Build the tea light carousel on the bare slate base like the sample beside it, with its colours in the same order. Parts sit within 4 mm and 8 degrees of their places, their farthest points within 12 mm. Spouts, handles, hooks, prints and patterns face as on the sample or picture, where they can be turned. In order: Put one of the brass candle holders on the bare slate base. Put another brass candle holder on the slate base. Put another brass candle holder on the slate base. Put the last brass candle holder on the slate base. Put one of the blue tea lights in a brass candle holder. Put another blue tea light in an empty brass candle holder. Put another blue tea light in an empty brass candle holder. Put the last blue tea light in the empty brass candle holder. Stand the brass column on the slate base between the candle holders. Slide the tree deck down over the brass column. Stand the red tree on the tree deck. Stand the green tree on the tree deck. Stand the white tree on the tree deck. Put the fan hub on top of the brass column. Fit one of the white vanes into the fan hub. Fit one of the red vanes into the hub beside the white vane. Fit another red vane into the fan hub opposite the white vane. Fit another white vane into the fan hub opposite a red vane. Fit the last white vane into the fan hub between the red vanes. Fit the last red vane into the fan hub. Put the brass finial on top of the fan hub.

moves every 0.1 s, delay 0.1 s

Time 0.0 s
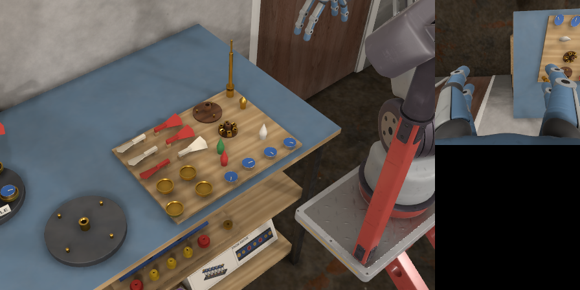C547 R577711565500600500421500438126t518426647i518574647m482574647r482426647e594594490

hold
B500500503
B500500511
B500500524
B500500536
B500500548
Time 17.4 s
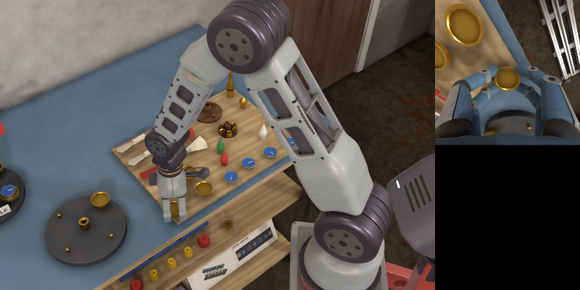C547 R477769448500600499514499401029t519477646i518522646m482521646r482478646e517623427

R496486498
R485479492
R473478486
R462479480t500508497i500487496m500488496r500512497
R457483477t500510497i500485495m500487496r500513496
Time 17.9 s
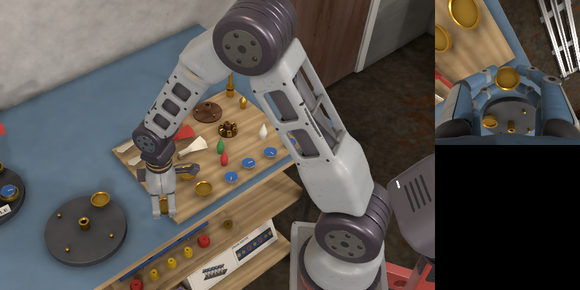C547 R468760443500600499514499401029t519477646i518522646m482521646r482478646e519621421

R453491475t500511496i500484494m500485495r500515495
R453497475
R456503477
R462505480i500484495
R471507485
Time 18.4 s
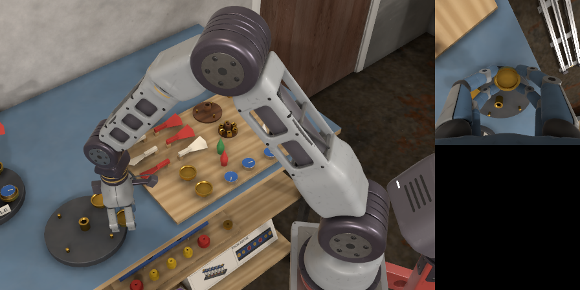C547 R445758431500600499514499401028t519478646i518521646m482521646r482478646e508626415

R481505490
R491503495
hold
hold
hold
hold
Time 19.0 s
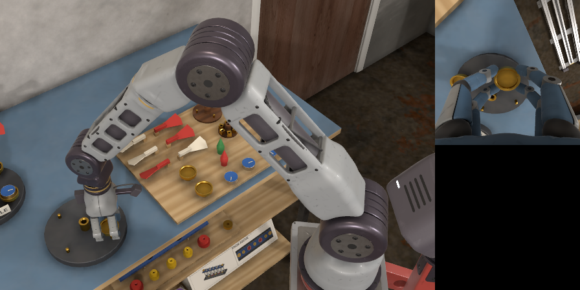C547 R440760428500600499514499401028t519478646i518522646m482521646r482478646e504629414

R500505501500499499500
R500511501
R499513501501500499500
R500510500
R500509500
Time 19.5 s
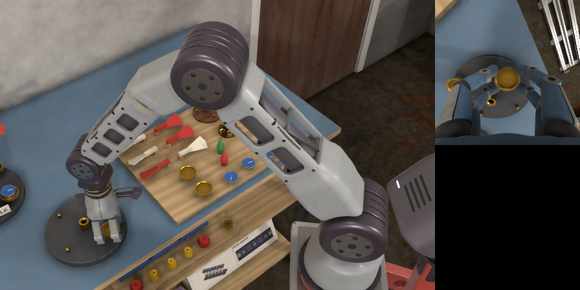C547 R440764428501600500514500401028t519478646i518522646m482521646r482478646e501631414

R500509500t499507498i501489497m501491497r501510497
R500507500i501489497m501491497r501510497
Ri501489497m501490497r501510497
Ri501488497m501489497
Rt500509497i501486496m501487496r501512497
Rt500510497i501485495m501486496r501514496
Rt500505499i500492498m500493498r500507498
Rt499500500i500501500m500501500r500500499
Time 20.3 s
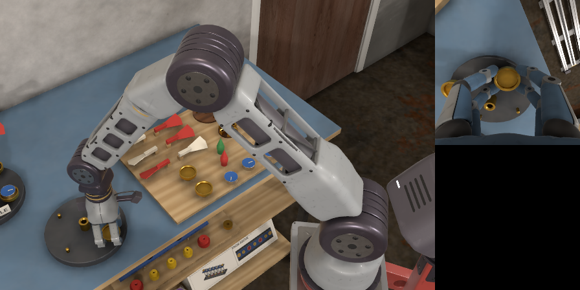C547 R440767428501600500514500401032t519476646i518524647m482523646r482476646e500633414

Rt500499500r500499500
Ri500501500m500501500
Rt500499500i500501500m500501500r500499500
Rt500499500m500501500r500499500
Rt500495500i500505500m500505500r500495500
Rt500494500i500505500m500507500r500494500
Rt500497500m500505500
Rr500498501
hold
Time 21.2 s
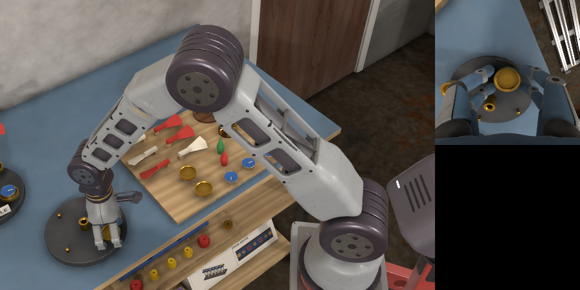C547 R440767428501600500514500401042t519471646i518529647m482530646r482470647e500633414

hold
R500492500t500498500i500502500m500502500r500499500
R502483502
R510474512500503500500i500502500
R520472523500507500500
R528471532500510500500
R532476536500511500500
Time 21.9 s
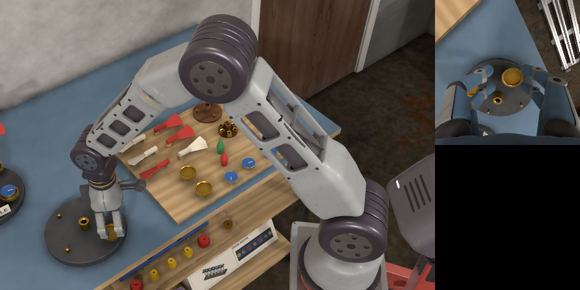C547 R446757434501600500508500400046t519469646i518531647m482531646r482469647e510625417

R536485540500512500500
R538495542500513500500
R538503542500513500500
R538508542500513500500
R538510542500513499500
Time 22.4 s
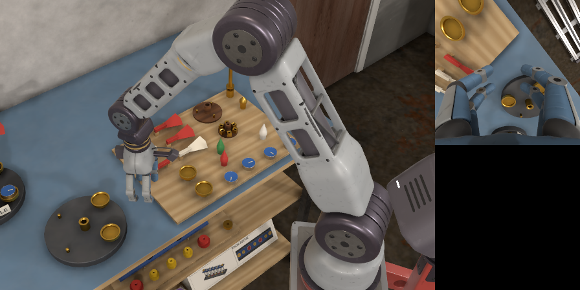C547 R464752455500600499487499401046t519469646i518531647m482531646r482469647e522620426

R537511542501513499500
R535510539501512500500
R532508535501511500500
R524506527500508500500
R515504518500505500500
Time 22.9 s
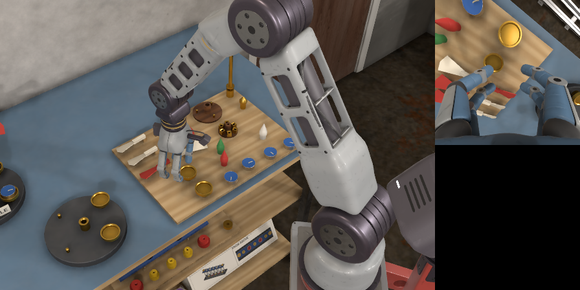C547 R481757475500600499466499406046t519469646i518531647m482531646r482469647e527621436

R507502509
hold
R500500500501500499500
hold
hold
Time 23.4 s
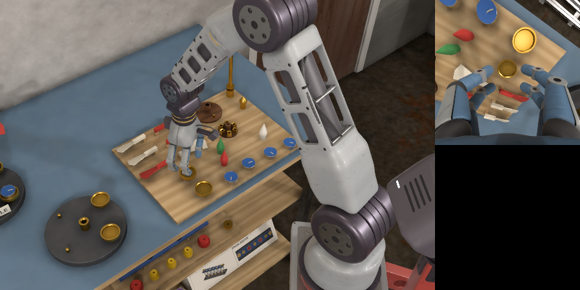C547 R484758478500600500463500407046t519469646i518531647m482531646r482469647e528622438

hold
R500507499
R500514499
R500521499499501501500
R500522500
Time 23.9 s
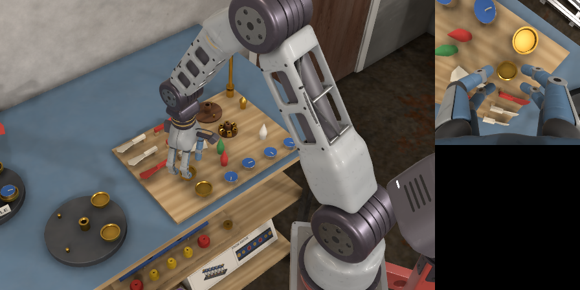C547 R484762478500600500463500407046t519469646i518531647m482531646r482469647e526624440

R500521500
R500516500
hold
R500503500
hold
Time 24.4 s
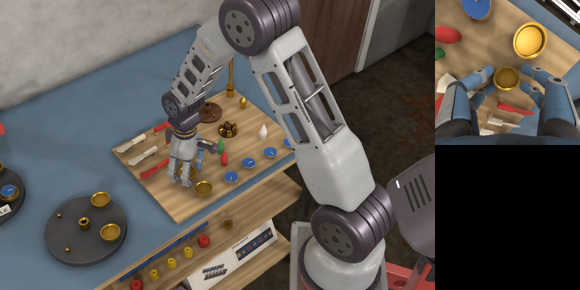C547 R484769478499600499462499407046t519469646i518531647m482531646r482469647e522627443

hold
Rt500503500i500496500m500497500r500504500
Rt500505500i500495500m500496500r500505500
Ri500495500m500496500r500505500
Rt500505500i500495500m500496500r500505500
Rt500505500i500495500m500496500r500505500
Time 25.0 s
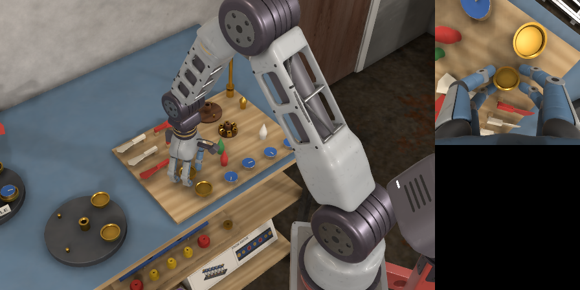C547 R484769478499600499462499407037t519473646i518526647m482528646r482474647e522627443

Rt500505500i500495500m500496500r500505500
Rt499500500i500499500m500496500r500501500
Rt500499500m500496501
Rt500501499i500498499m500500501r500502499
Rt500507498i500491497m500495498r500509497
Rt500512497i500485496m500488496r500515496
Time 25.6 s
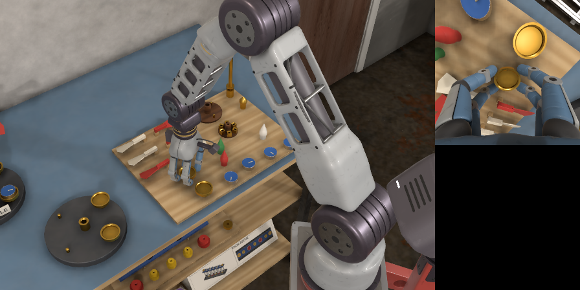C547 R484769478499600499462499407032t519476646i518524647m482524647r482476647e522627443

Rt500513496i500482494m500484494r500518494
hold
Ri500482494r500516495
hold
Rm500485495
hold
R500498500
R499493500
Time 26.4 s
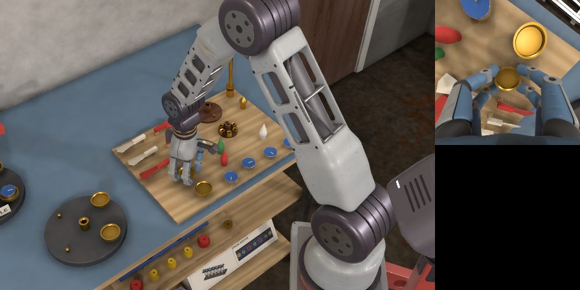C547 R484769478499600499462499407028t519479646i518523646m482522646r482479646e522627443

R496487499
R483482493
R470481487
R459483482
R454484480
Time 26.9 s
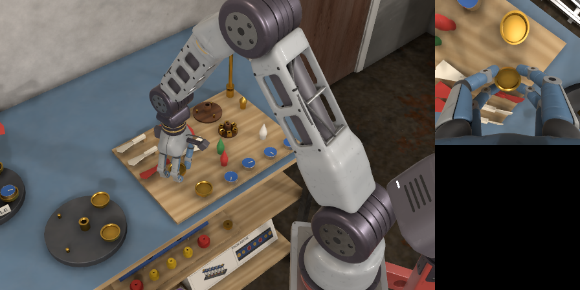C547 R474761473500600499462499407028t519479646i518523646m482522646r482479646e521625437

R451486479
R451489479
R450491479
R450491478
R450492478
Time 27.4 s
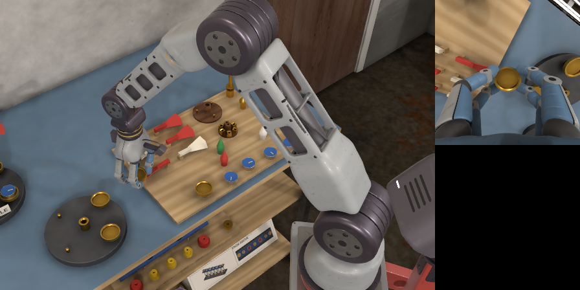C547 R449755462500600499462499407028t519479646i518523646m482522646r482479646e511629430

R450494478
R450496478
R450497478
R450501478
R451506479
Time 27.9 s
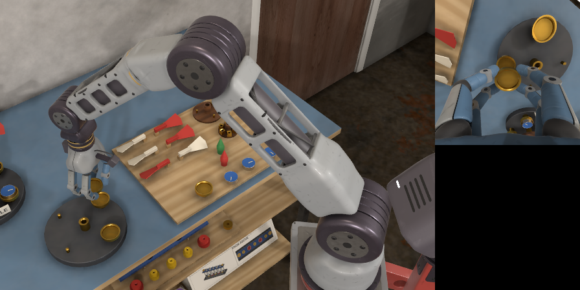C547 R423753451500600499462499407028t519479646i518523646m482522646r482479646e497638425

R456512481
R463515484
R473514488
R482510492
R491504496
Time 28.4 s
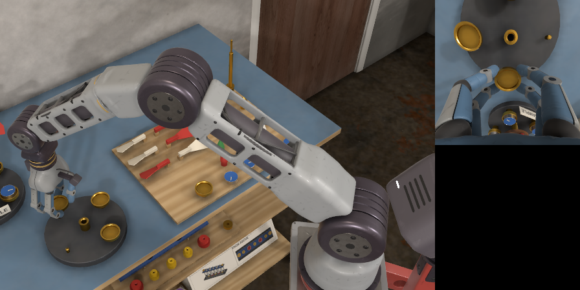C547 R406759443500600499462499407028t519479646i518523646m482522646r482479646e486650422

hold
Rt499510497m500484494
hold
hold
R500505501
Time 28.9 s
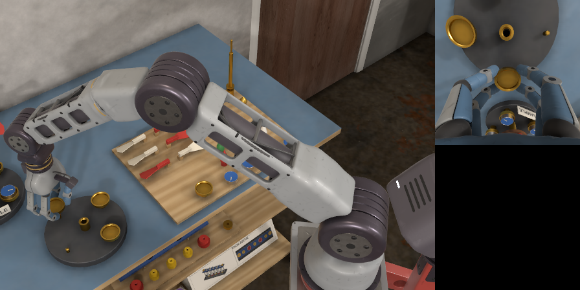C547 R406760443500600499462499407028t519478646i518522646m482522646r482479646e486651421

R500510502499500500500
R501512502
R501509501
R500508500
R500508500
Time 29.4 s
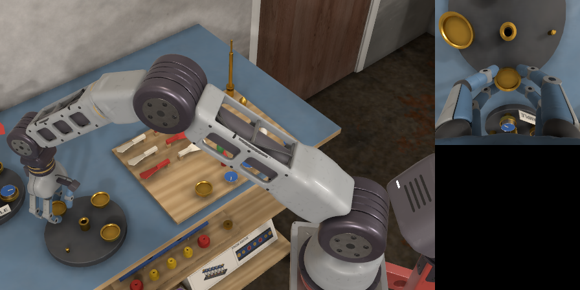C547 R406765443500600498462498407028t519478646i518522646m482522646r482479646e484653422

R500508500
R500509500i501484495
R500505500
hold
hold
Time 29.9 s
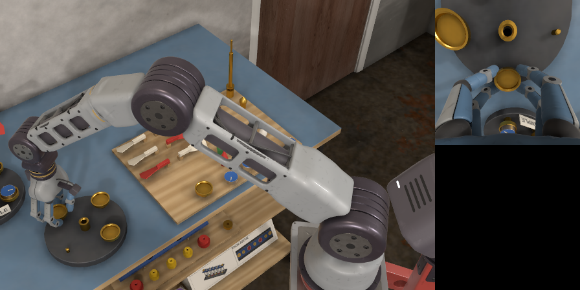C547 R406767443499600498462498407027t519479646i518522646m482521646r482479646e484654423

Rt500505499i500492498m500492498r500508498
Rt500499500i500499500m500499500r500501500
Ri500501500m500501500r500499500
Rt500499500
Rt500499500m500501500r500499500
Rt500499500i500500499r500499500
Rt500495500i500504500m500504500r500495500
Rt500494500i500506500m500507500r500493500
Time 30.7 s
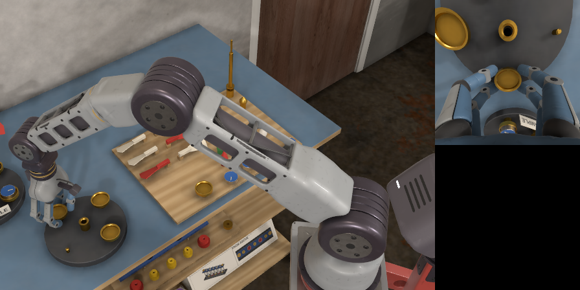C547 R406767443499600498462498407035t519475646i518526646m482525646r482475647e484655423

Rm500507500
Ri500502500m500503500r500497500
hold
hold
R500492500t500498500i500501500m500501500r500499500
R503483501
